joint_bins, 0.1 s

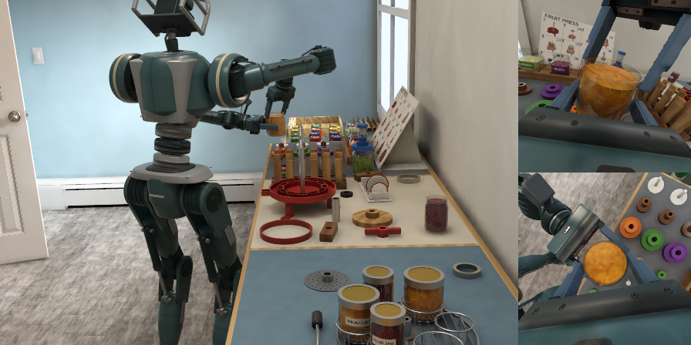R joints 102 48 -107 104 -77 56 -16, 491 -140 219, 16 39 -91, 92 -39 0, 78. L joints 59 19 -89 82 9 12 -128, 495 -145 168, 25 -96 -9, -97 -25 0, 81. Torso joints 461. Base. Camera -1709 -1301 699, 83 47 -28, 48 -88 -5

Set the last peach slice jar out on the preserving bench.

128 128 128 128 128 128 128 217 128 128 128 128 128 128 128 165 128 128 128 128
